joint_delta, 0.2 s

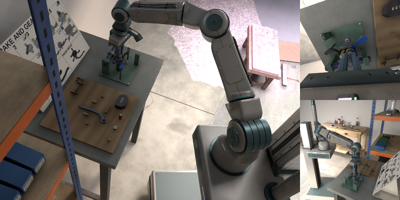R joints 77 62 60 72 -53 74 13, 485 -469 967, 1 -1 -100, 52 85 0, 12. Torso joints 555. Base. Camera 512 424 1861, -14 -58 -80, -99 4 14

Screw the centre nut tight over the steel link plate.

R482478448499551478792488 T501 B500500500
